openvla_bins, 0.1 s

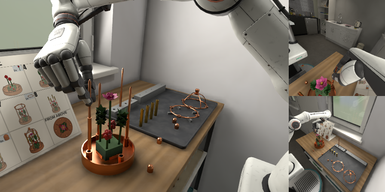R -140 3 509, 32 91 25, -17 32 -93, 0, tips 22 54 176, 23 77 178, 9 64 89, -15 61 79, -31 60 72. Base. Camera 412, 11 -93 -36

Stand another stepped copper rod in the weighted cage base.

128 129 129 128 128 128 0 128 128 128 128 128 128 128 128 128 128 128 128 128 128 128 128 128 128
